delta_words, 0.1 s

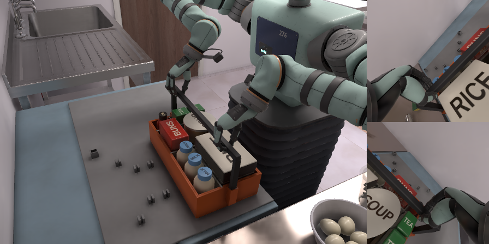R -11 449 778, 1 100 0, -90 1 -43, 10, tips 12 27 104, 14 49 105, 3 50 105. L 106 447 525, 1 100 0, 91 -1 42, 10, tips 14 -26 104, 19 -48 105, 4 -49 105. Base. Camera 649, 0 59 81, 100 0 0

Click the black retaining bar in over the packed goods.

R down 3 away 1 tipaway 0 close 10t504527488i503481491m500494498 L down 3 near 1 tipaway 0 close 10t502475489i498516493m500511494 B500500500
